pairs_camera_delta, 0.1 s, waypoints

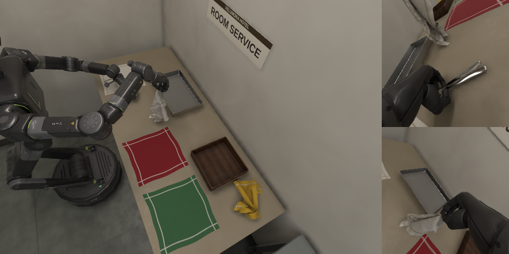R -176 -210 1064, -8 56 82, 62 -62 48, 0, tips 14 48 121, 21 57 126, 3 56 125, -13 51 122, -28 53 110. L -428 -203 1385, -8 56 83, -92 -36 16, 0, tips 18 -37 106, 19 -53 107, 7 -44 65, -10 -42 57, -22 -41 52. Base. Camera 1875, 8 -56 -82

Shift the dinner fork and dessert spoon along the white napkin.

R: position x=+0 y=+1 z=+0 thumb thumb_x=+5 thumb_y=+21 thumb_z=-11 index index_x=-1 index_y=-18 index_z=-7 middle middle_x=+1 middle_y=-8 middle_z=-4 ring ring_x=+0 ring_y=+0 ring_z=+0 little little_x=+0 little_y=+1 little_z=+0 | L: position x=-3 y=-9 z=+5 rotation rx=-0.7 ry=+5.0 rz=+7.4 grip=+1 thumb thumb_x=+0 thumb_y=-4 thumb_z=-2 index index_x=+1 index_y=+3 index_z=-1 middle middle_x=+0 middle_y=+0 middle_z=+0 ring ring_x=+0 ring_y=+0 ring_z=+0 little little_x=+0 little_y=+0 little_z=+0 | base forward=+0 left=+1 turn_left=+0.0
